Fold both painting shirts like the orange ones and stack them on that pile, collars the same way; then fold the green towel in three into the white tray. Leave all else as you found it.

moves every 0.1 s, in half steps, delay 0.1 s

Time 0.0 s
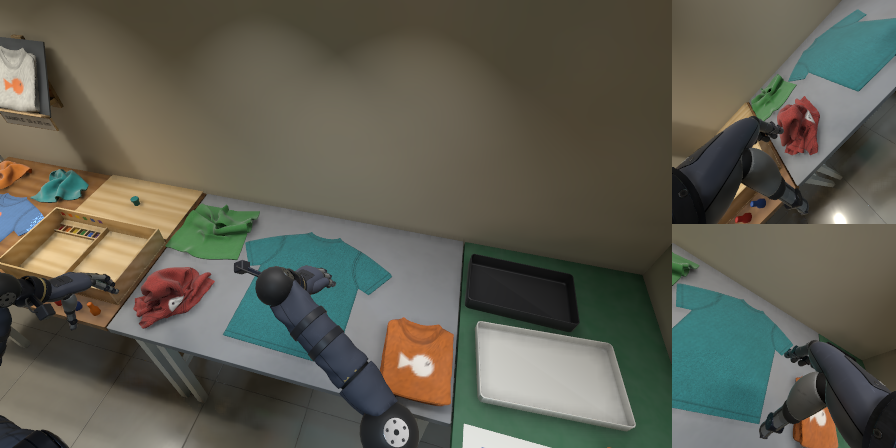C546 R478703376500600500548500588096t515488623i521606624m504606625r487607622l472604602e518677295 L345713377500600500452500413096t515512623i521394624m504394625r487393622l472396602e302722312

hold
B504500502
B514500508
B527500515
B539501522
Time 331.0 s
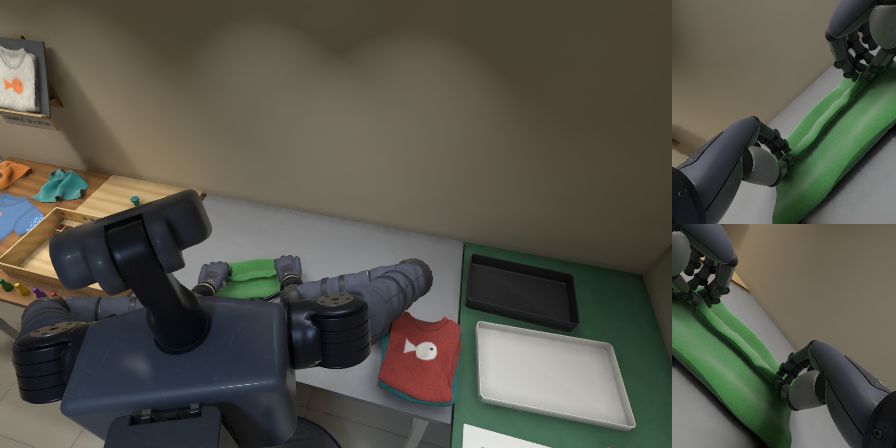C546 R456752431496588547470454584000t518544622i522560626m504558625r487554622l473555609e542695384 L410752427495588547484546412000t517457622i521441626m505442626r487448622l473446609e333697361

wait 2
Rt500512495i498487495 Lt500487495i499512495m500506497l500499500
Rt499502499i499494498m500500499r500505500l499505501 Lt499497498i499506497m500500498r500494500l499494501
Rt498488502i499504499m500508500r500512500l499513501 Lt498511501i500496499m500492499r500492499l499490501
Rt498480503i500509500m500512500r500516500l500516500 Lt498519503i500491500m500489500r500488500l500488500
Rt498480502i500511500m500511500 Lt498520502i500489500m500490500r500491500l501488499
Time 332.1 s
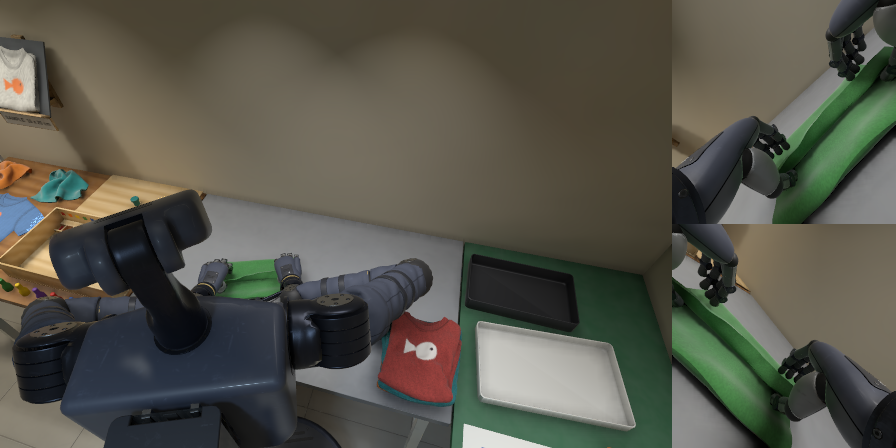C546 R455752431496588547470454584031t515524624i521570625m504570625r487570622l472572609e542695384 L410752427495588547484546412031t515476624i521430625m504430625r487430621l473428609e333697361

Lt500501501
hold
hold
hold
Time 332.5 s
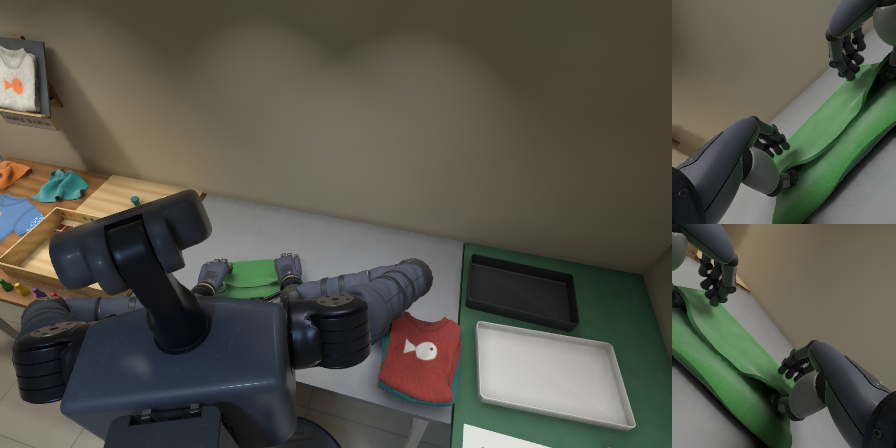C546 R455752431496588547470454584031t515524624i521570626m504570625r487570622l472573609e542695384 L410752427495588547484546412032t515476625i521430625m504430625r487430621l473428609e333697361

L500500500497500499500
R503500496493500499500 L500500496490500498500
R504500491484500499500e504484507 L499498489486500499500
R504498486478500498500e504478512 L497500486479500500500e494478510
R504500482473500496500 L497500481474500498500
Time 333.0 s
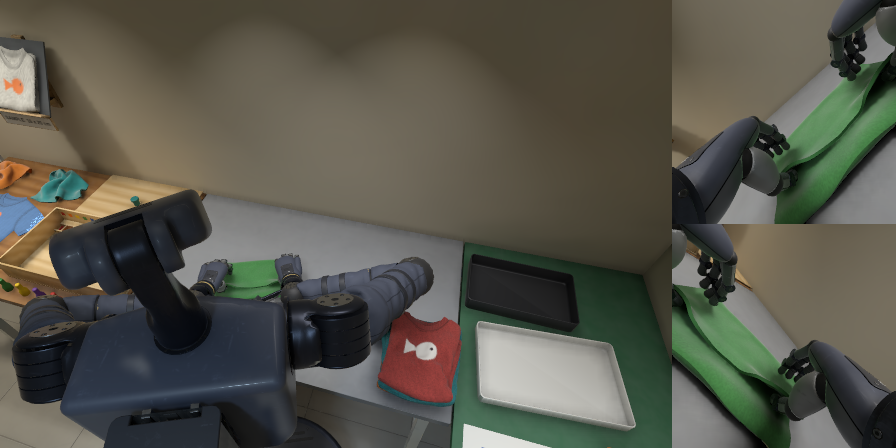C546 R456752430496591541470459587031t515524624i521570626m504570625r487571622l472573609e543693385 L410752425496591541485540410031t515476625i521430625m504430625r487430621l473428609e332696362

R506498477471500497500 L499498476471500497500
R506498469471500497500 L498498470470500498500
R505498463471500497500 L499498464471500497500t500500499
R504498464472500499500 L501498463472500499500
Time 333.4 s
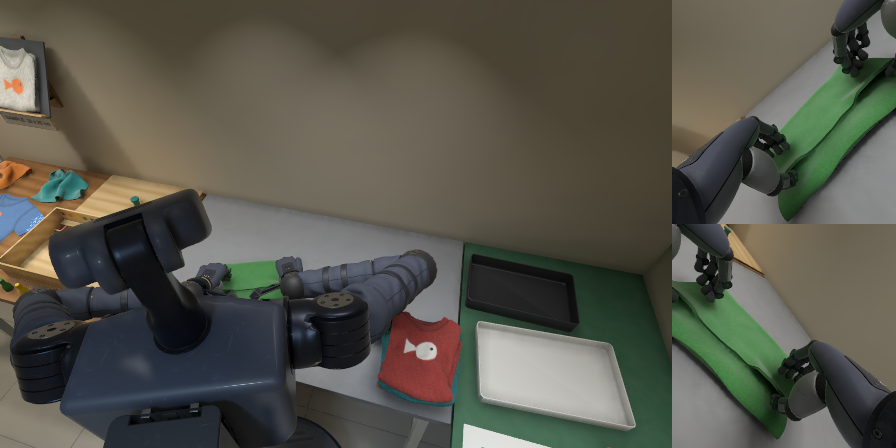C546 R457752424499598522470479593032t515523624i521570626m504570625r487571622l472573609e544689387 L409752419497598521485521403032t515477625i521430625m504430625r487430621l473428609e330691363

R502494478477500499500 L499494478477500499500
R501488493481500499500 L501488493481500499500
R500478500486500499500e499474516 L501478502486500499500e497474515
R500468504490500498500 L500468504490500498500e497472515
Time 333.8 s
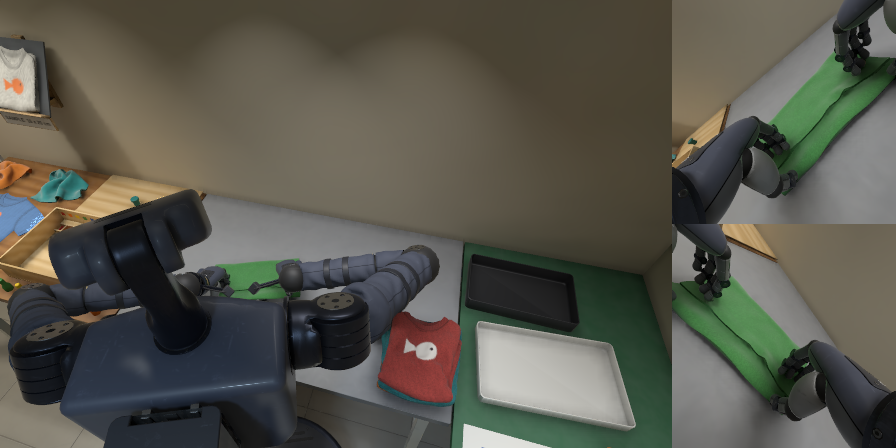C546 R458751418500600504470496595032t515523624i521570626m504570625r487571622l472573609e545686388 L409751413499600504486503401032t515477624i521430625m504430625r487430621l473428609e329688365

R499464507493500499500 L498464505493500499500
R499468507493500499500 L499466507493500499500
R500480504 L500480504
hold
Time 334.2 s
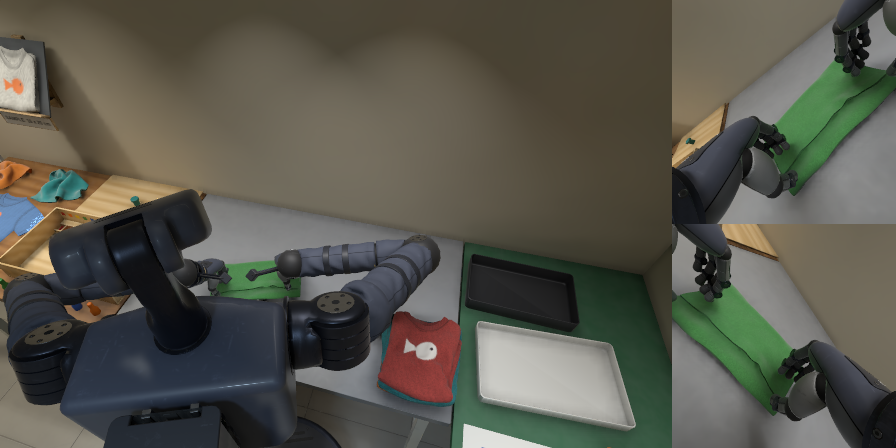C546 R458744419501600497470503595032t515523624i521570626m504570625r487571622l472573609e545681390 L409744414500600497486497401032t515477624i521430625m504430625r487430621l473428609e329683367

R500500500
hold
hold
hold
R497500515498502501500i500501500m500501500r500501500l500501500 L500500518500504500500t500501500i500499500m500499500r500498500l500498500
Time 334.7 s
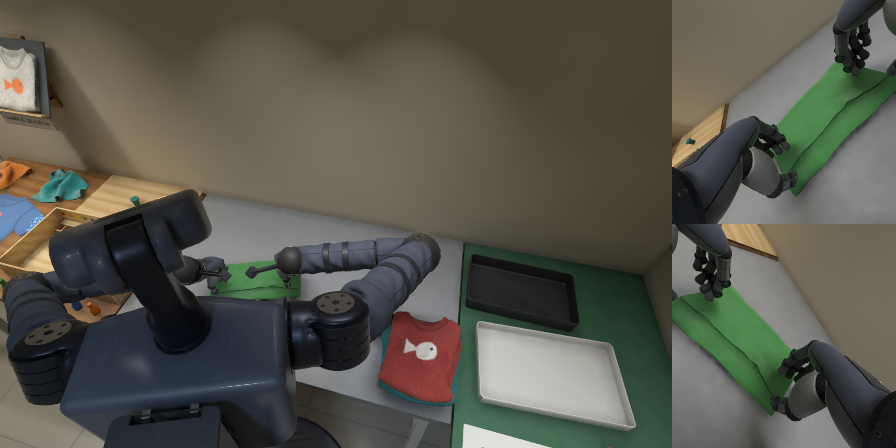C546 R458743419501600497470503595032t515523624i521570626m504570625r487571622l472573609e545680391 L409743415500600496486496401032t515477624i521430625m504430625r487430621l473428609e329682368

R494500532498504501500t500498500i500502500m500502500r500502500l500502500 L501500536498510501500t500503500i500497500m500497500r500496500l500496500
R493500542497506499500l500502500 L502500546498514501500
R491502548497508499500t500496500i500503500m500503500r500503500l500503500 L502502551498514501500t500505500i500495500m500495500r500495500l500495500
R489502549497508499500 L502504551496516502500l500497500
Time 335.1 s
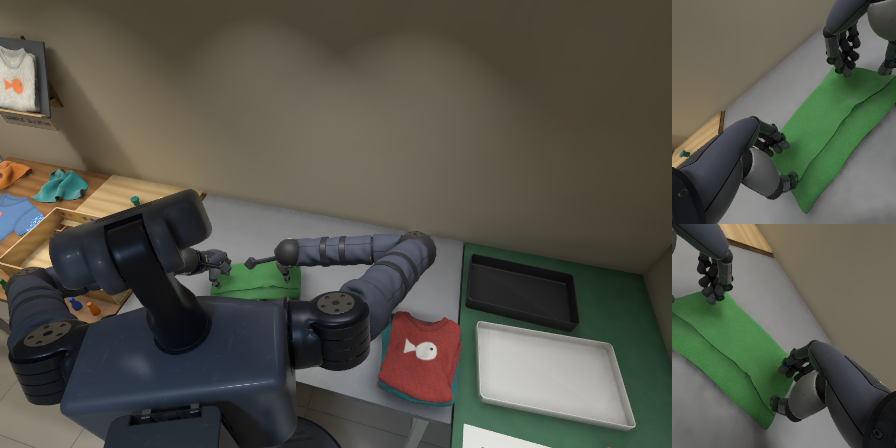C546 R457743426501600495473505596035t515522624i521572626m504572625r487572622l472574609e543680392 L409744422499600495478495403037t515479624i521427625m504427625r487426621l473424609e330681370

R490502550497508499500t500497500i500504500m500503500r500504500l500503500e474494518 L503502553496518500500t500504500i500496500m500496500r500496500l500496500e514480522
R491504548497510499500t500497500m500503500l500503500e474494518 L502502551497520499500t500504500i500496500m500496500r500497500l500496500e514480522
R493506542497510499500t500497500i500503500m500503500r500503500l500504500 L500504547498520501500t500504500i500496500m500496500r500496500l500496500e515484519
R495506537497510499500t500497500i500503500m500503500r500503500 L500506538498520501500t500505500i500495500m500495500r500495500l500496500
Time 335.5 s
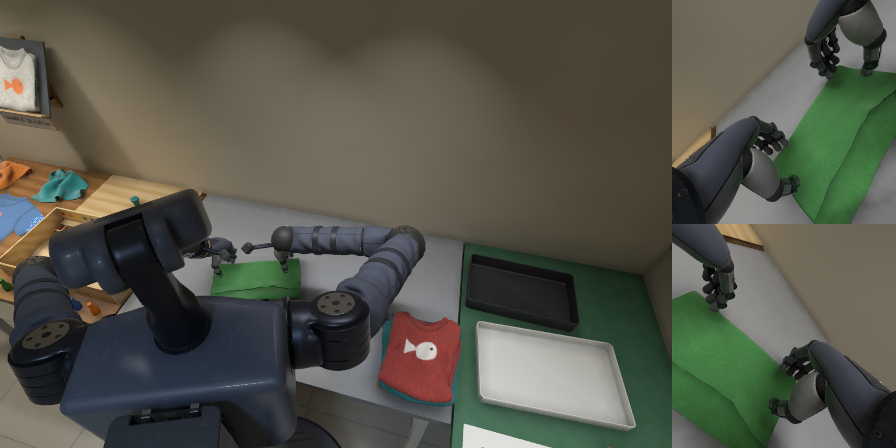C546 R454744437501600492480508598043t515518624i521576626m504576625r487576622l472578609e537679396 L410744434497600493464492407048t515484624i521422625m504422625r487421621l473419609e333677374

R495504530497510499500t500497500l500502500 L501504531498520501500l500497500
R497506520499508498500 L501508520498514501500t501503500l500498500
R499508512500504500500 L499508512500506500500l500499500
R499512507 L499510507
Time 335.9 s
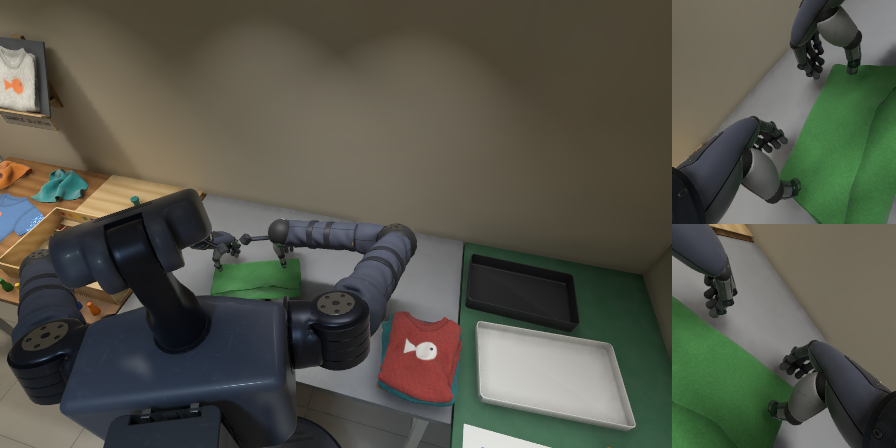C546 R454746443502600490486510599048t515515624i521578626m504578625r487579622l472581609e533680398 L410746440495600491453490412056t515488624i521418625m504418625r487417621l473415609e336675378

R498512505 L499512507500500500500
R500512504 L500514504
R500514504 L499514503
R501512502 L498512501
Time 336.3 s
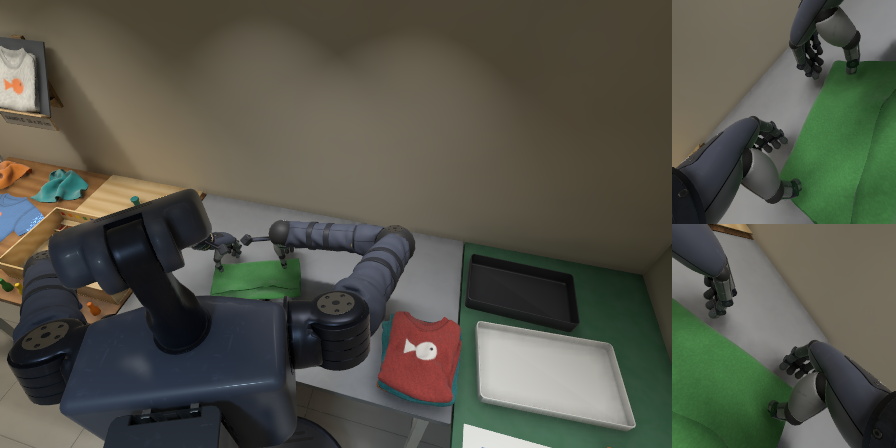C546 R453749444501600490486510599048t514515624i521578626m504578625r487579622l472581609e532681398 L410749441495600491453490412056t515489624i521418625m504417625r487417621l473415609e337677378

R500510500 L500510500
hold
L500502500
hold
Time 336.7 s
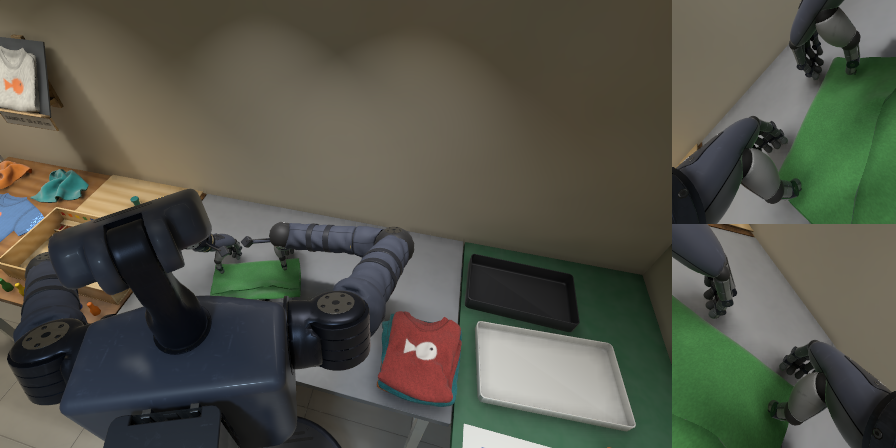C546 R453750444501600490486510599048t514515624i521578626m504578625r487579622l472581609e531682398 L410751441496600491453490412056t515489624i521418625m504417625r487417621l473415609e338678378

hold
R500510500 L500510500
R500522500 L500520500
R500526500 L501524502
R500524500 L501524502
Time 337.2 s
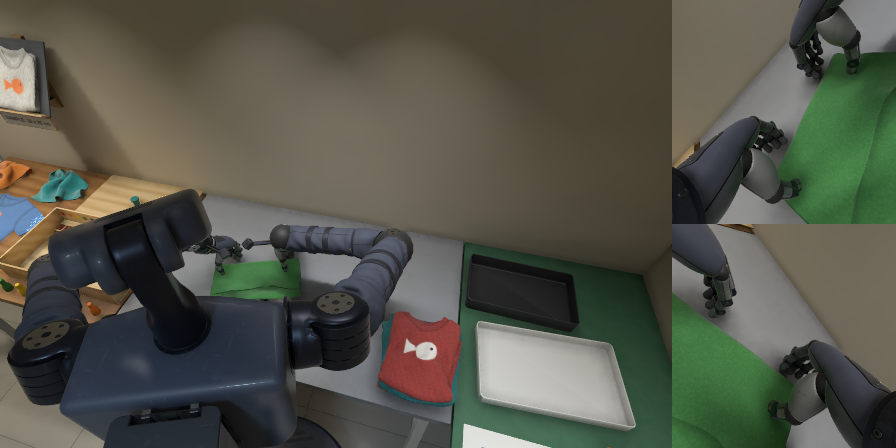C546 R453753444501600490486510599048t514515624i521578626m504578625r487579622l472581609e531683398 L409753441495600491453490412056t515489624i521418625m504417625r487417621l473415609e338679378

R500514500 L500516500
R500504500
Lt500500501
hold
Rt501505500i500495500m500496500r500495500l500496500 Lt500495500i500504500m500504500r500504500l500505500
Rt500506500m500495500l500495500 Lt500495500i500505500m500505500r500505500
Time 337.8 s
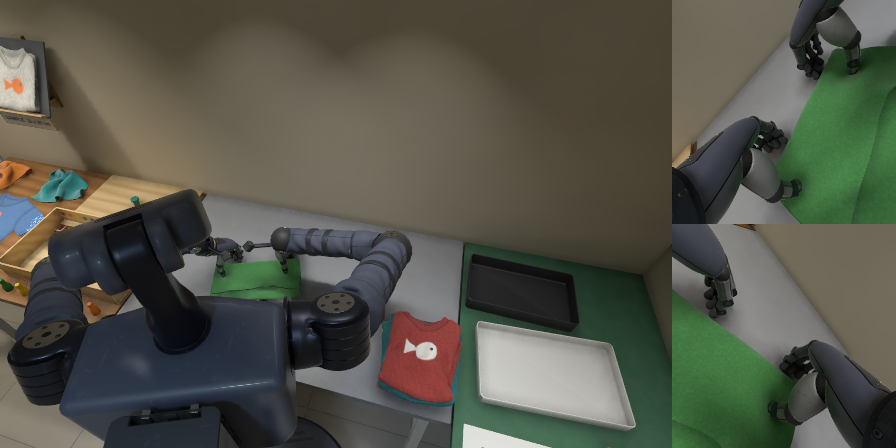C546 R453756444501600490486510599049t515514624i521578626m504578625r487579622l472581609e530685397 L410756442495600492453490412057t515489624i521418625m504418625r487417621l473415609e339681378

Li500505500m500505500r500505500l500505500
Rt501506500i500497500m500499500r500494500l500494500 Lt500495500i500503500m500503500r500503500
Rt501515497i500493498m500497499
Rt502523495i500489498m500495499r500495500l500496500 Li500502500r500505500l500505500
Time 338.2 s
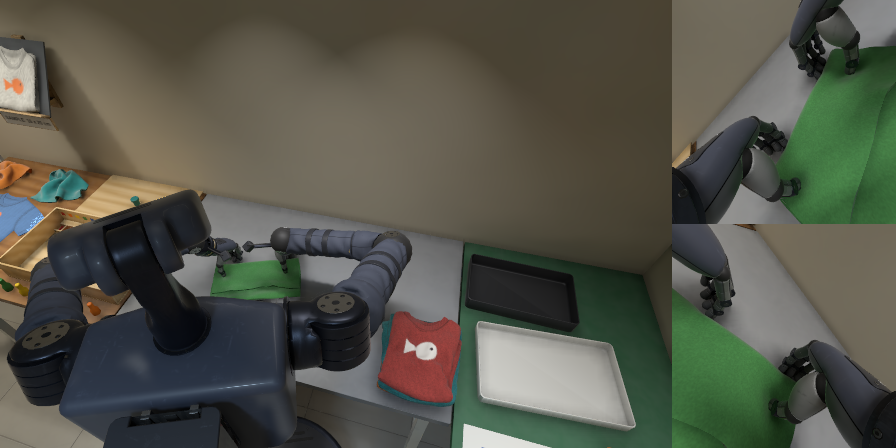C546 R453755444501599490486510599041t515517624i521573626m504574625r487573622l472575609e530685397 L409756441495600491453490412049t515487624i521423625m504423625r487422621l473420609e339681378

Rt502519496m500495499r500497500l500497500 Lt501486498i500506499m500503499r500506500l500506500
Rt501507499i500496500r500496500l501496500 Lt502478497i500511499m500506499
Rt500503500i500496500m500497500r500495500l501495500 Lt502476495i500511498m500507498r500503500l500503500
Rt501510497i499492498m500494499l500495500 Lt501481496i500510498m500507499r500504500l500504500
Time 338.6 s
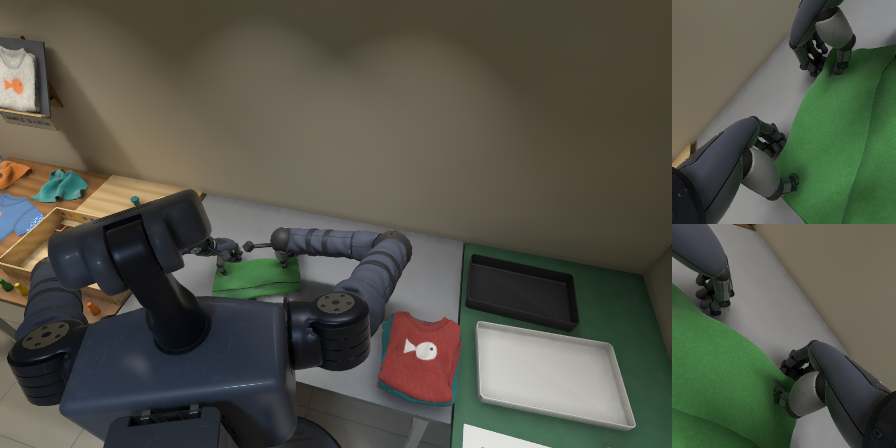C546 R453756444501600490486510599017t516535621i521565624m504569624r487567622l472570609e530685397 L410756441495600491453490412035t515477623i521429624m504426624r487428621l473426609e339681378

Rt501512497i499491498m500494499r500496500 Lt501487497i500508499m500507500r500506500l500506500
Rt501513496i500492498m500495499l500497500 Li500507499m500506500r500506500l500506500
Ri500492498m500496500r500497500l500497500 Lt501493498i499507499m500506500r500506500l500506500
Rt501511496i500491497m500496499r500497499l500497500 Lt500492497i499507498m500506499r500506500l500506500
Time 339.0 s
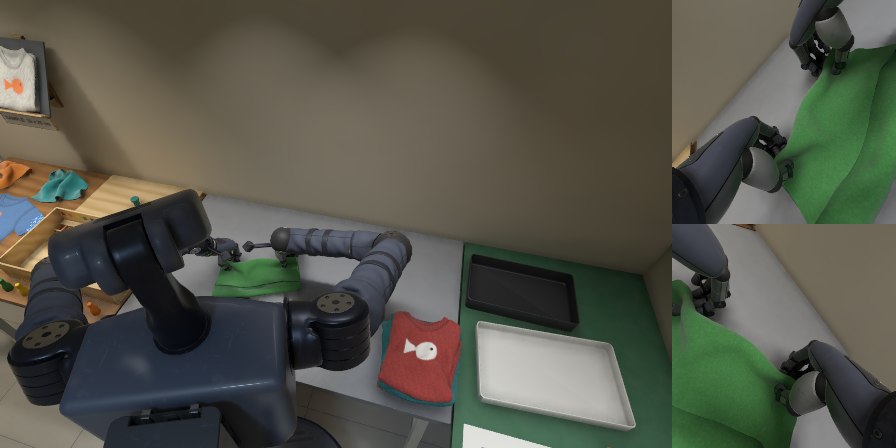C546 R453755444501600490486510599009t516538621i521561624m504564624r487563622l472564609e530685397 L410756442495600492453490412010t516462621i521438623m504435624r487434621l473432609e339681378

Rt501512496i499490497m500495499r500497499l500497500 Lt500491497i500507498m500505499r500505500l500505500
Rr500497500 Lt501490497i500507498m500504499
Li500508498m500504499r500502500l500502500
Rt502513496i500489497m500495499r500498500l500499500 Lm500505499r500502500l500502500
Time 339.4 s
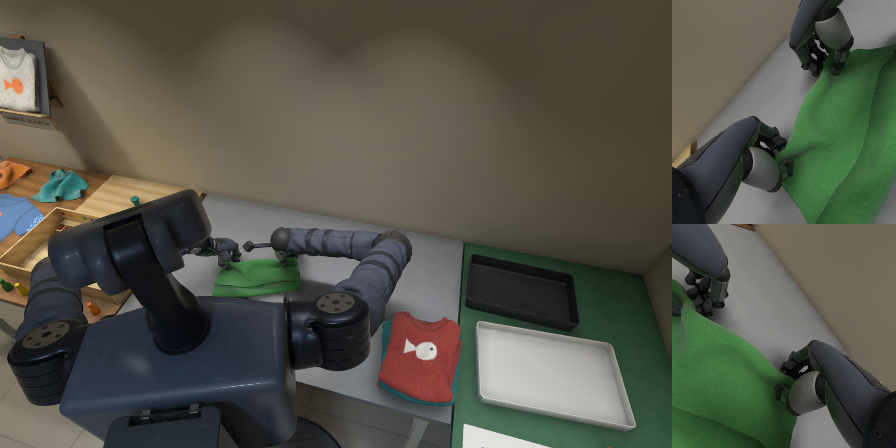C546 R453755444501600490486510599007t516539621i520561624m504562624r487559622l472561609e530685397 L410756442496600492453491412006t517461621i521440624m504439624r487440621l473439609e339681378

Rl500499500 Lt501489496i499509498r500502500l500502500
Rt502514495r500498500l500498500 Lm500505499r500503500l500502500
Ri500488496m500494498r500497500 Lt501488496i500510497l500502500
Rt501515494l500498500 Lt501487496i500510497m500505499r500502500l500502500
Lm500506498r500502500
Ri499488496 Lt501486495i499511497r500502500l500502500
Lm501506498r500503500
R501498497m501494498 L499498498t501485494i500512496m501506498
R502490495502500499500r500498499 L498490496500500500500i500512496m501506498l500501500
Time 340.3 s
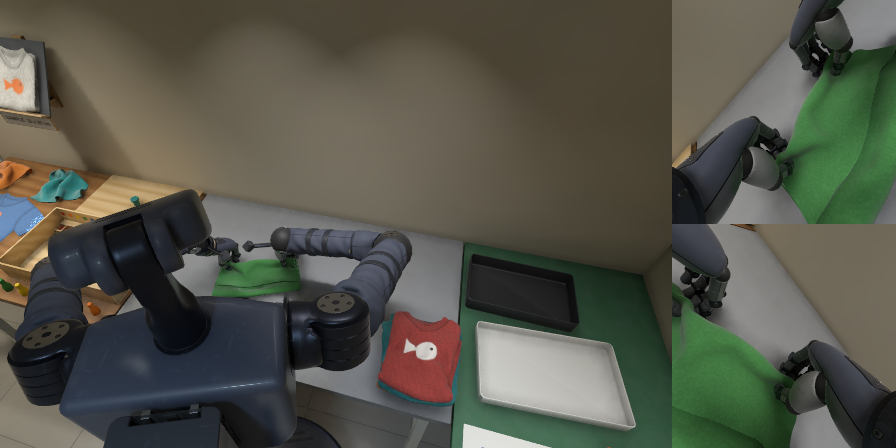C546 R453755445501600490486510599006t516539622i521560625m503561625r487557622l472557609e530685397 L410756442496600492453491412005t517461622i521441625m504441625r487445622l472444609e339681378

R502484495t501516494i499487496l500499500 L497484495503500501500m500506498l500501500
R502478495503500501500e508486503 L497478495m500506498r500501500
R502474495503500501500m500494498 L499474494503500501500t500484494i499513496l500501500
R503474494504500500500r501498500 L499472494502500499500r500501500
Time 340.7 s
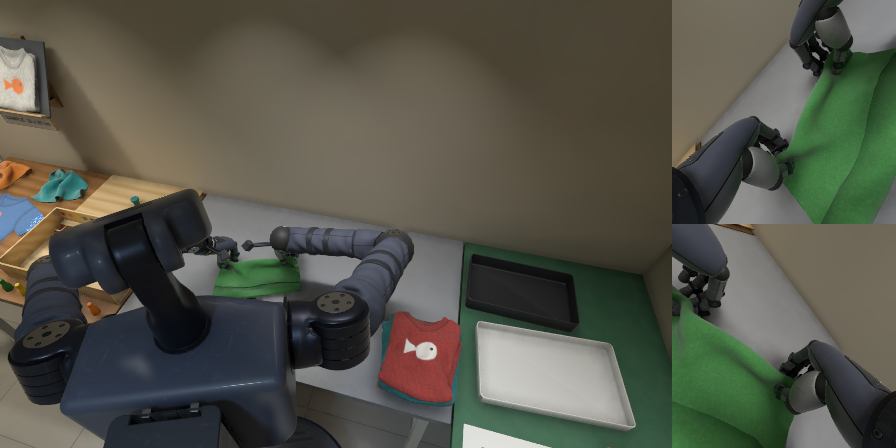C546 R453752443501600492486508599006t516539622i521560625m504560625r487555622l472557609e532683398 L409752441495600493453491412004t517461622i522441625m504443625r487446622l472445609e337679377

R503470494 L499470494504500498500m500506498r500502499l500501500e487482498
R503468494502500499500i499487495m500493497l501499500 L498468492504500500500t501483493i499514495m500507497l500501500
R503466494503500501500r500499500 L498466492l500501500
R503464494504500500500t502517493 L498464492503500501500l500501500
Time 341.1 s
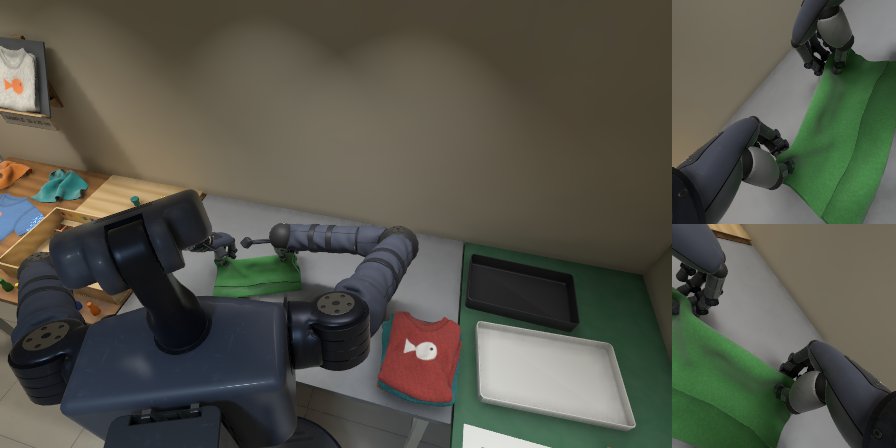C546 R454746442501600494486506599006t516539622i521560626m504560625r488554622l472556609e534681398 L409746439496600496453494412004t517461622i522441626m504443625r487448622l472446609e335676376

R504460495504500500500 L498462492504498500500t500482493i498514495
R504458495504498500500 L497460490504498500500
R503456494504498500500e510476502 L497456490504498503500r501501500
R504454495504498500500e513470502 L500452491504498503500m501507497l500501500
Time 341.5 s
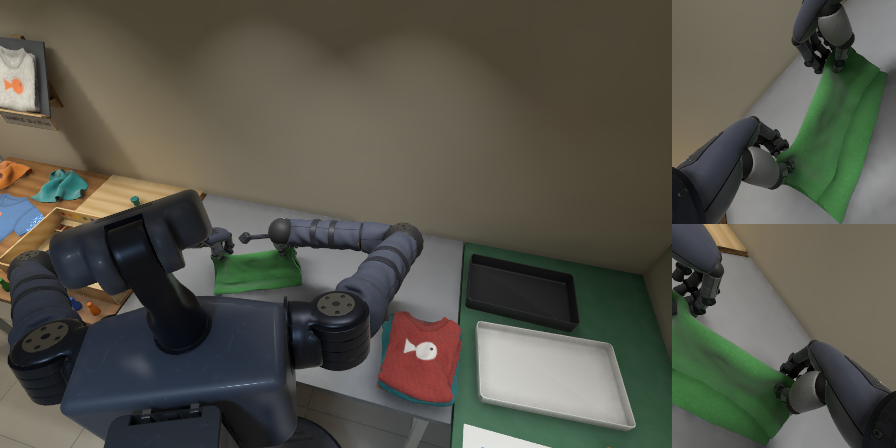C546 R455737441500600498485502599006t516539622i520560625m503560625r488554622l473555609e536678397 L409737438496600499454497411003t517461623i521441626m503443625r487448621l472447609e332673375

R507454496504498500500e512476501 L500452491504498500500i499515494
R507454496504498498500 L500454491504498500500r500501500
R507456496504494498500 L503456494503494501500
R511458499503490501500 L504460495503490501500
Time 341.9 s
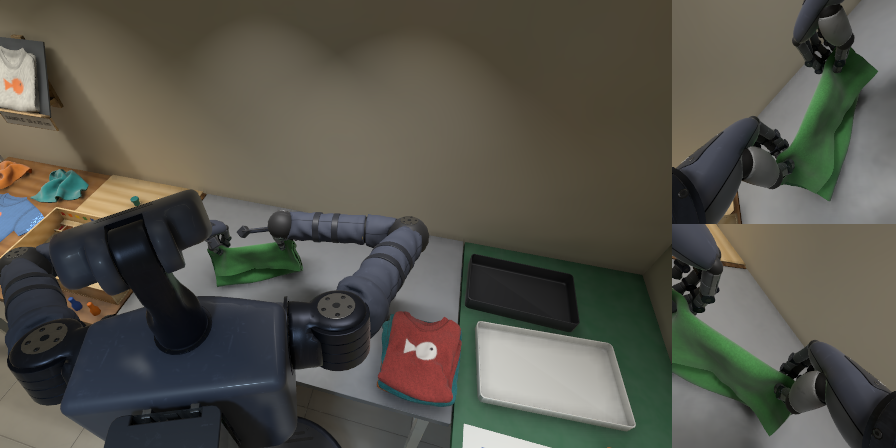C546 R455727440500600501484499599005t516539622i521560625m503560625r488554622l473555609e539672398 L410727436495600502455500411003t517460623i521441626m504444625r488448622l472447609e330669374

R516462501503488501500 L510462497503486501500
R520462503502484499500i500486495 L517462498501482502500e517478520
R524462508500482500500t501516494 L524462499499480503500e528478528
R529462512500480500500 L530464498499480503500
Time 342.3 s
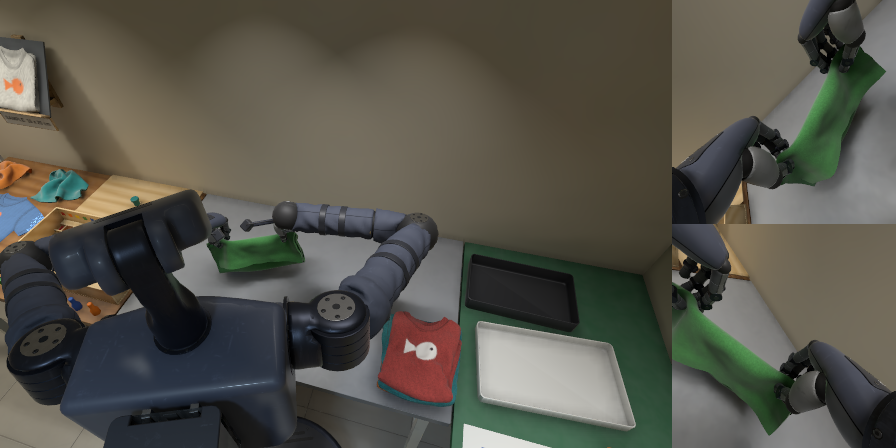C546 R458718440500600503474497597005t517539622i521560626m503560625r488554622l473555609e544668396 L412718435495600503464501407003t517460623i521441626m504444625r488449622l472448609e332665377

R533464516500480500500 L537464496500480500500
R537464519500480500500t500517493 L544464497500482500500
R540466520500482500500 L548466497501482502500
R543468522501482502500 L553468497501480502500
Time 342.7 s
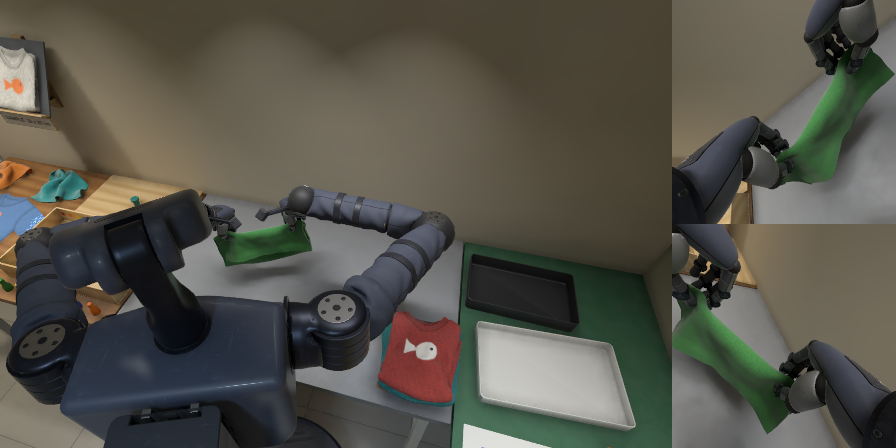C546 R464710443500600503460497592005t518540622i522560626m503559625r488554622l473555609e551663391 L420710435494600502478501402003t516461623i521441626m504444625r488449622l472448609e340663384

R545468526501482502500 L557470497500482500500
R548470527500482500500 L560470498500484500500e570480533
R548474527500482500500 L563472499501484502500e570478531
R549474528501482502500 L564474498501482502500e573484527
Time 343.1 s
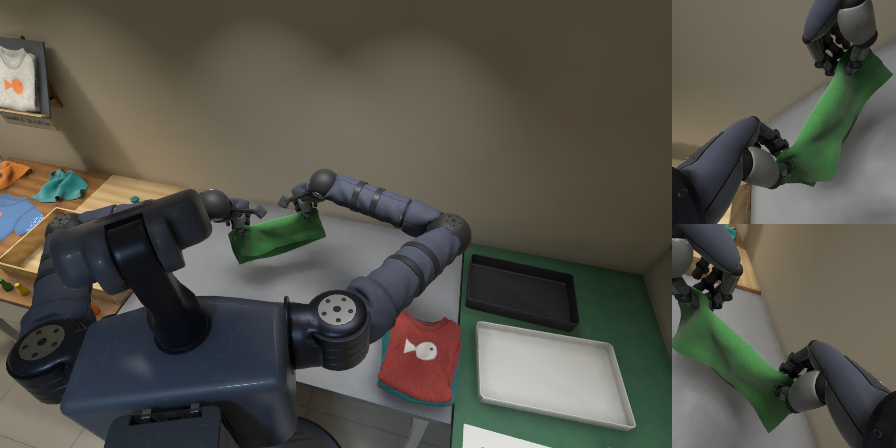C546 R474703449499600503448497585005t518540622i522560626m503559625r488554622l473555609e557659386 L432703434493600502492501400003t516461623i521441626m504443625r488448622l472448609e354659391

R552476529500484500500 L564476498500484500500e577488522
R552478529500484500500 L565478499500486500500e577486518
R550480530500486500500r500499500 L565480499502486499500
R549482528502486499500 L564482500502486499500
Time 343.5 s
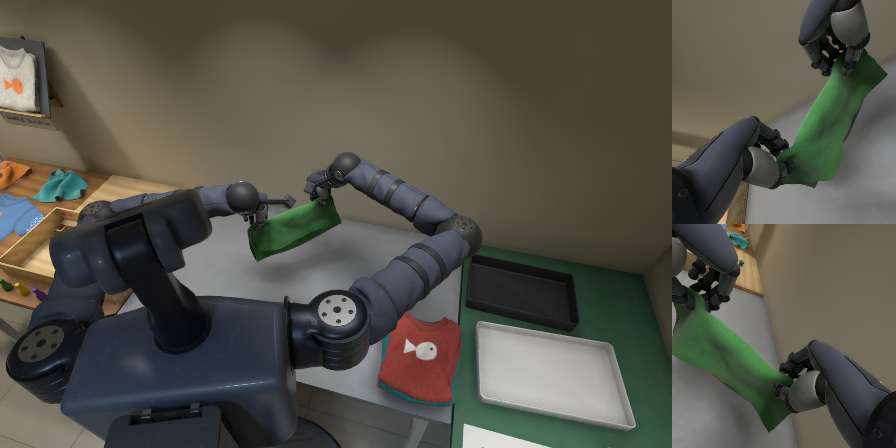C546 R486698456498600503438496578005t518540622i522560626m503559625r488554622l473555609e561657382 L446698434493600501504501400003t516461623i521441626m504443625r488448622l472448609e371656397

R548484527503486501500e504492495 L562484501500486500500e577472505
R546486528501488502500 L561488500500488500500e575452501
R545488526500488500500l500499500 L558488499503488501500e568450496
R543490525500488500500 L552488500502488499500e564466493
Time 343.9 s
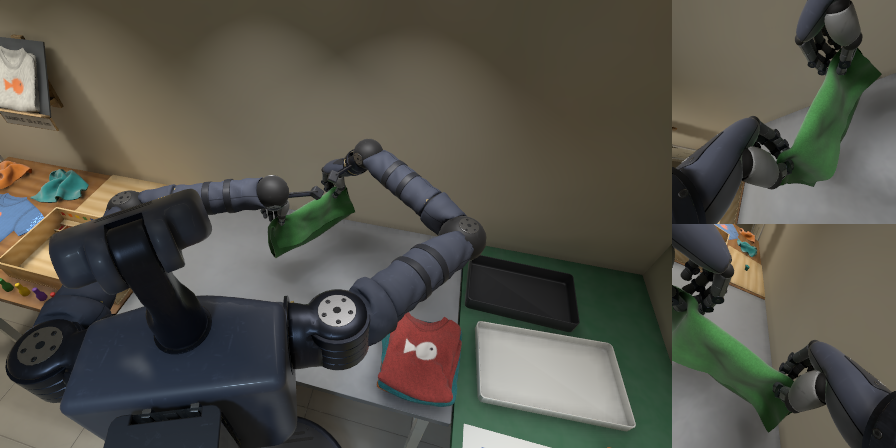C546 R496694462497600504430495571005t519540622i522560626m503559625r488553622l473555609e562656380 L461695435493600500515501401003t516461623i521441626m504443625r488448622l472448609e387650398

R538490525502490499500 L548488502500490500500
R535492522502492499500 L544490502500492500500
R524494515 L530496500
R510498506500498500500 L511498499500498500500
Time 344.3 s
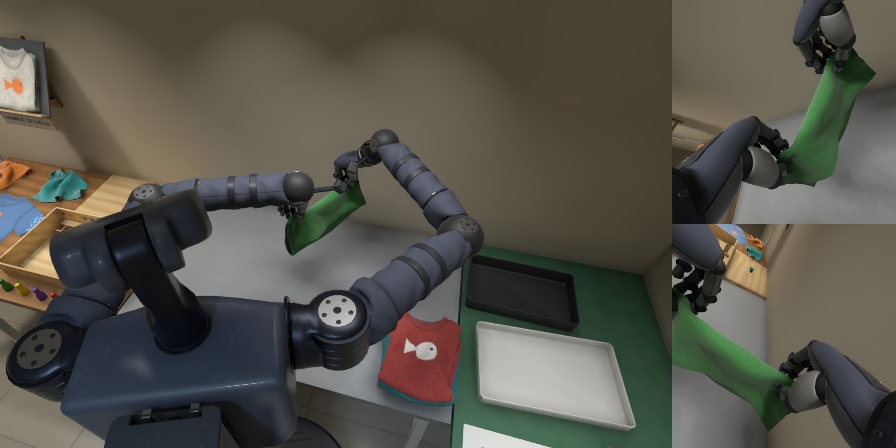C546 R505692467497600504425495565005t519540622i522560626m503559625r488553622l473555609e561656382 L472692435492600500523502403003t516461623i521441626m504443625r488448622l472448609e401645397

R501498502
L496500497
hold
B500500499
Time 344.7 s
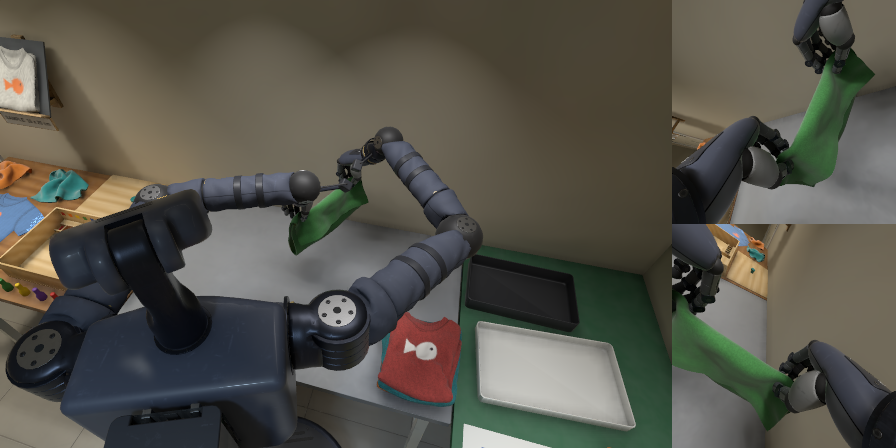C546 R506692468496600503424495565005t519540622i522560626m503559625r488553622l473555609e561656382 L474692435492600501524502403003t516461623i521441626m504443625r488448622l472448609e403645396

B499500495
B498500488
B496500480
R504500498 B494500472
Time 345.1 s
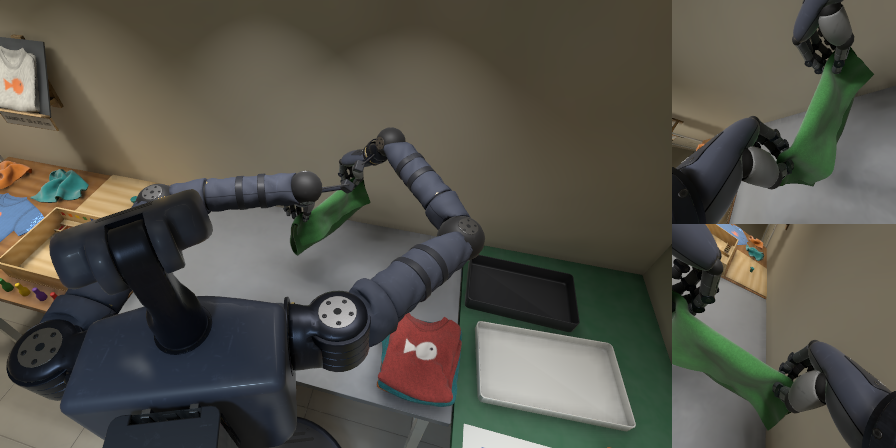C546 R508692467497600503425495566005t519540622i522560626m503559625r488553622l473555609e562656380 L476692435493600501522502402003t516461623i521441626m504443625r488448622l472448609e405645396

R505500497 L500500496 B493500465
B492500459
B491500453
R502500499 B490501447
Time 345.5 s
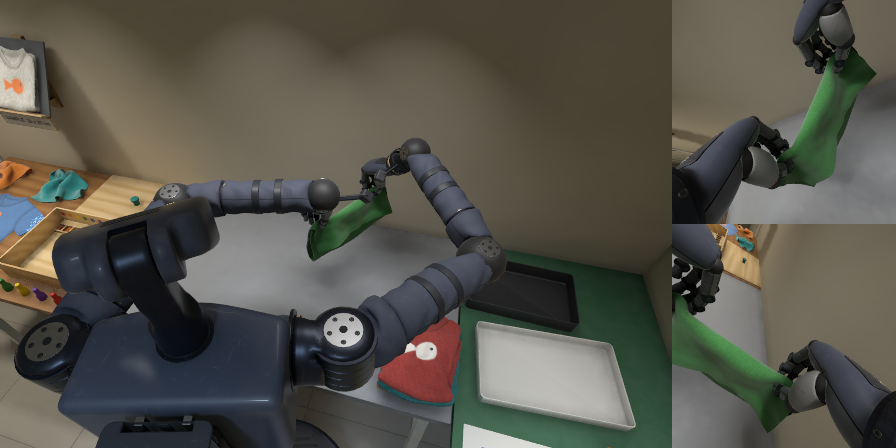C546 R525692456497600504432495573005t519540622i522560626m503559625r488553622l473555609e569656364 L489692427493600501512502401003t516461623i521441626m504444625r488448622l472448609e414645397

L498500496 B489501441
B488501437
B487501433
R501498497499502498500 B486501428
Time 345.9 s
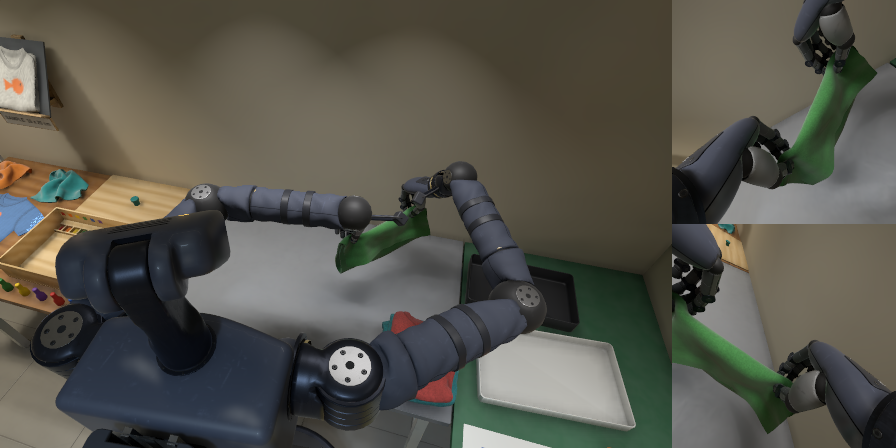C546 R551692435498600504446495584005t518540622i522560626m503559625r488553622l473555609e578656336 L511692413493600503494502400003t516461623i521441626m504444625r488448622l472448609e432645396

B485501425
L496500497500502500500 B484501422
Rm501493497 B484501420
B484501419
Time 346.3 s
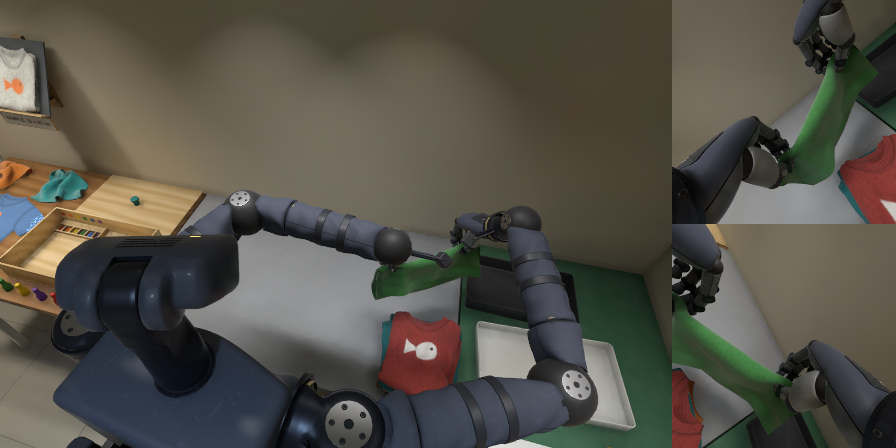C546 R578692400499600504467496594005t517540622i522560626m503559625r488553622l473555609e582656298 L533692388494600504471502404003t517460623i521441626m504444625r488449622l472448609e453645390

R500500500 B484501418
B484501417
B484501417
B484501419
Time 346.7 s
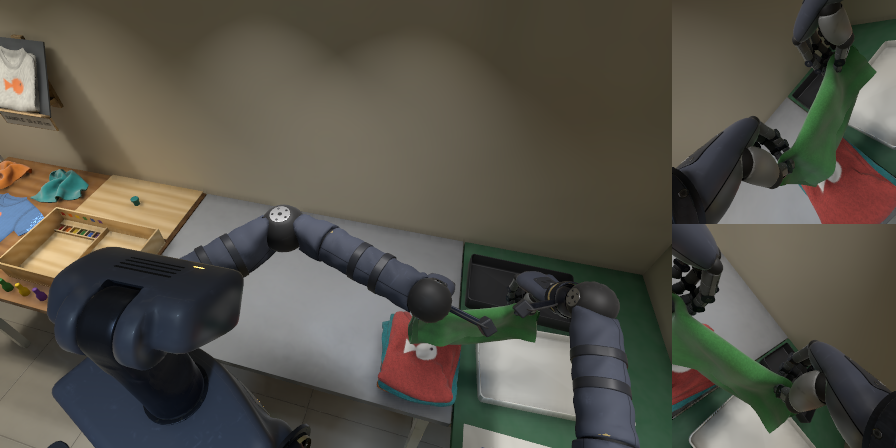C546 R598692356500600504492496600005t516540622i522560626m504559625r488553622l473555609e576656257 L551692356495600506448502415003t517460623i521441626m504444625r488449622l472448609e474645378

B484501421
B485501423
Ri498486495 B486501426
B486501429
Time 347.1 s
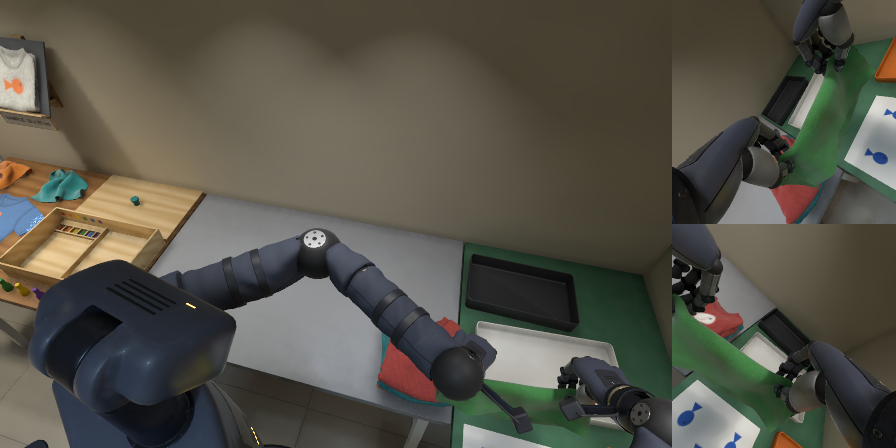C546 R605692310501600504516496599005t516539622i522560626m504559625r488553622l473555609e560656219 L560692321497600507429502430003t518460623i521441626m504444625r488449622l472448609e490645361

B487501434
Ri499486495 B488501439
B489501444
R500500504 B490501450
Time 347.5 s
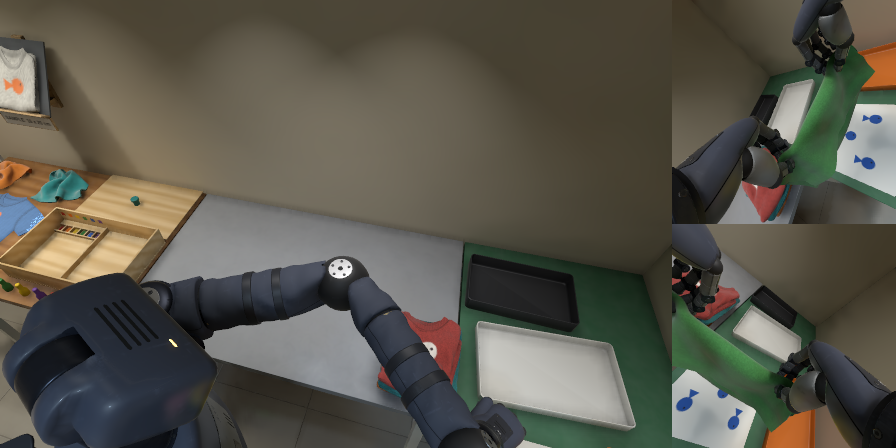C546 R603692271502600504536496593005t515539622i521559626m504559625r488553622l473555609e540656191 L561692291498600507416503446003t518460623i521440626m504444625r488449622l472448609e501645345

L498500505 B492501457
B493501463
L499500507 B494501469
B495501476
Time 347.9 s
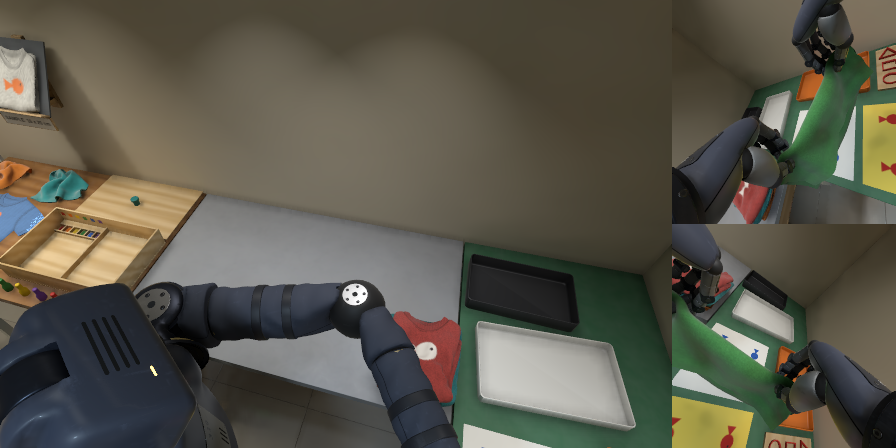C546 R597692246503600504549496587005t515539623i522559626m504559625r488553622l473555609e524656175 L559692271499600508409503458003t518460623i521440626m504444625r488449622l472448609e506645332

R501500502 B496501484
R502500504500500500500 L499502507 B498501491
L499502507 B502501499
B510501508
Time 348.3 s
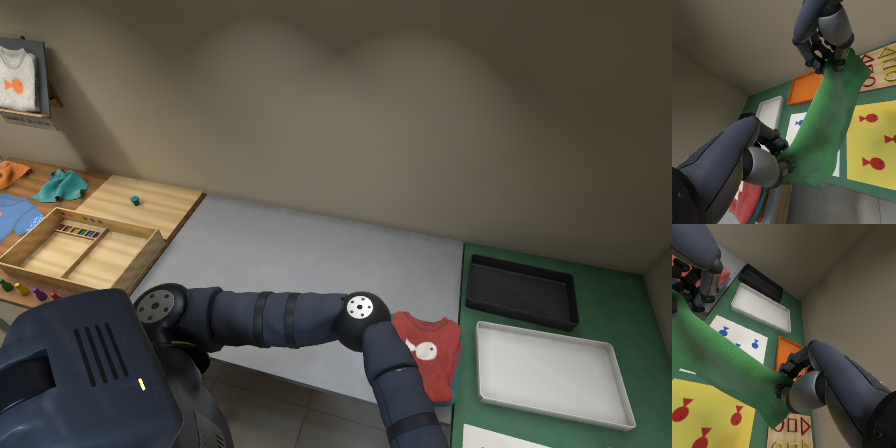C546 R594692236503600504553495585005t515539623i522559626m504559625r488553622l473555609e517656170 L556692263500600508407503463003t518460623i521440626m504444625r488449622l472448609e508645328

B522501520
R507504505 B534501530
R509506509 L507506510499498503500 B544502537
L506504511 B552502545
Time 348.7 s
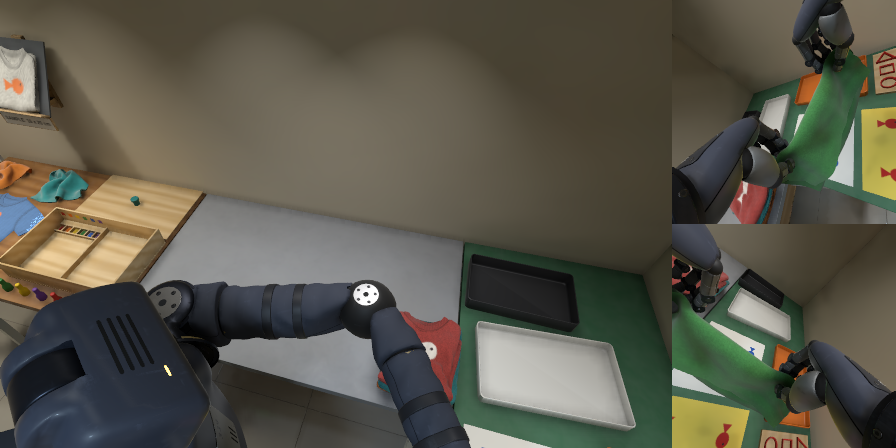C546 R604691249503600504548495588005t515539623i522559626m504559625r488553622l473554609e532656178 L565692274500600508410503457003t518460623i521440626m504444625r488449622l472448609e513645336

R503502505t502518493 B558503551
B561503555
B561503555
B558503552
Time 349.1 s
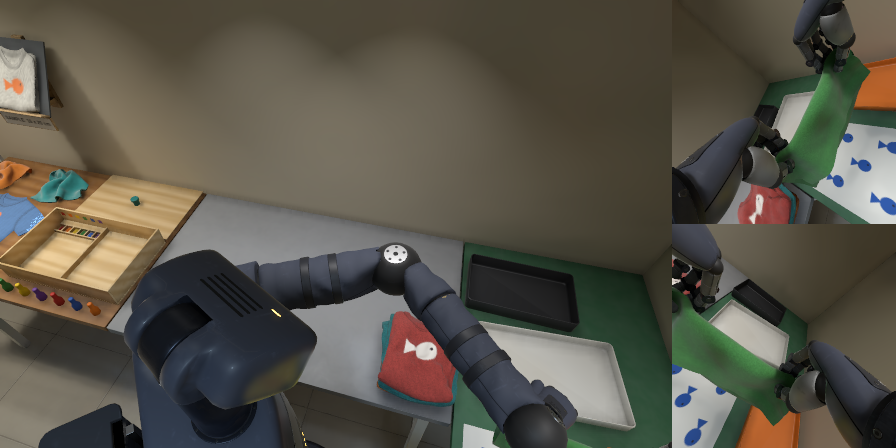C546 R630692287502600504533495594005t516539623i522559626m504559625r488553622l473554609e569656205 L587692305498600507418502443003t518460623i521440626m504444625r488449622l472448609e525645357

R498498501 B553502548
B544502540
R495496496r500499499 L492498497 B534501532
B522501520
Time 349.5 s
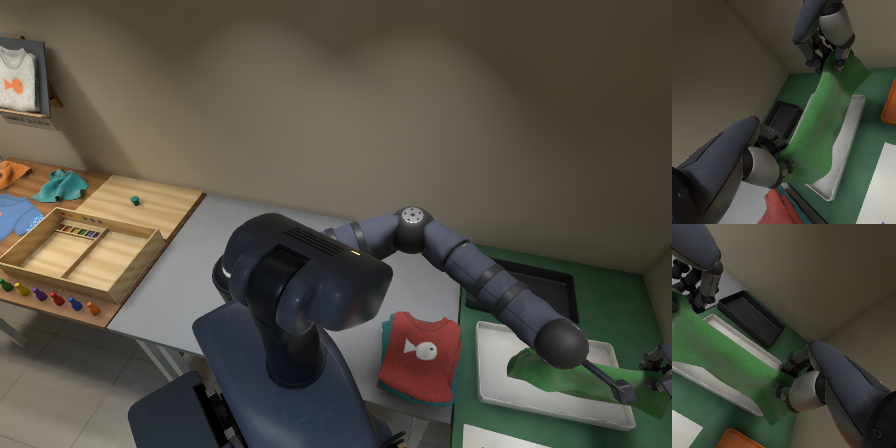C546 R648693326501600504519496598005t516539623i522559626m504559625r488553622l473554609e600656236 L604692338496600506427502431003t517460623i521440626m504444625r488449622l472448609e534645379

Ri498485495 L490496494502502499500 B509501508
R496496488 L494496492
L494496492
Rm501492497r500499500l500499500
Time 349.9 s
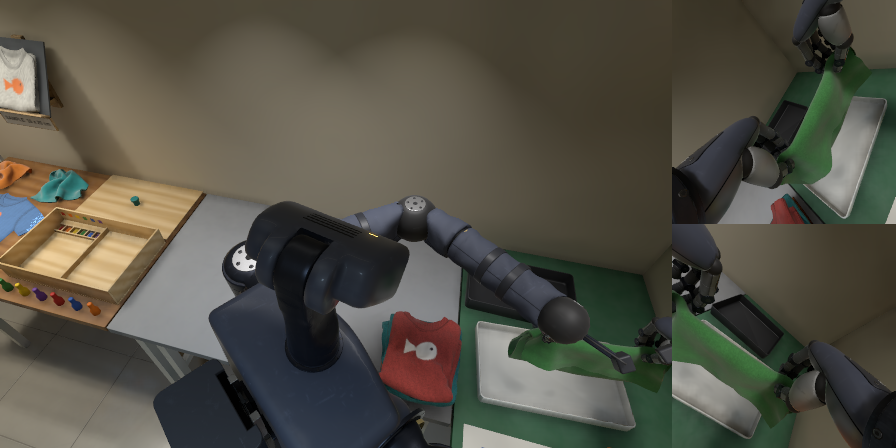C546 R651692335501600504516496599005t516539623i521559626m504559625r488553621l473554609e606656243 L606692345496600507429502429003t517460623i521440626m504444625r488449622l472448609e536645385

hold
hold
hold
hold
